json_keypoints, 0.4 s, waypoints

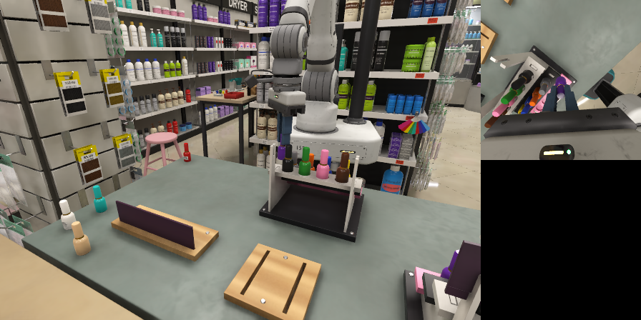R 425 -71 162, 0 0 -100, -83 -55 0, 14. Base. Camera 1072 13 366, -88 -27 -38, -29 96 -1
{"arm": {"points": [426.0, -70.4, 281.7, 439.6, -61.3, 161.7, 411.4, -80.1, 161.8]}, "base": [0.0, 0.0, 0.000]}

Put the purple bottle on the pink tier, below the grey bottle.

{"arm": {"points": [409.4, -29.7, 235.0, 418.3, -25.9, 114.9, 399.3, -32.2, 115.0]}, "base": [0.1, 0.0, 0.000]}
